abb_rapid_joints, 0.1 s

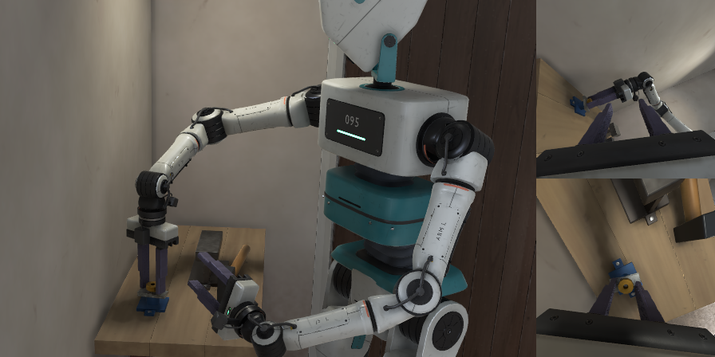R joints 71 44 -92 81 -101 73 -165, 508 -279 795, 0 0 -100, -40 92 0, 43. L joints 28 15 -45 60 -35 62 -38, 483 -73 909, 9 -98 20, -22 18 96, 60. Torso joints 396. Base. Camera 1114 1181 1533, -52 -81 -28, -85 53 4
T_ROB_R: MoveAbsJ [71.3,44.4,-92.0,81.3,-101.0,73.1,-164.6], vmax, fine, tool0;
T_ROB_R: g_MoveTo 42.7;
T_ROB_L: MoveAbsJ [28.3,14.8,-45.5,59.5,-35.5,61.7,-37.8], vmax, fine, tool0;
T_ROB_L: g_MoveTo 60.4;
Set_torso [395.5];
Set_base [0.0,0.0,0.0];

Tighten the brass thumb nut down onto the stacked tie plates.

T_ROB_R: MoveAbsJ [71.3,44.4,-92.0,81.3,-101.0,73.1,-164.7], vmax, fine, tool0;
T_ROB_R: g_MoveTo 23.7;
T_ROB_L: MoveAbsJ [28.3,14.8,-45.5,59.6,-35.5,61.7,-37.8], vmax, fine, tool0;
Set_base [-0.1,0.0,0.0];
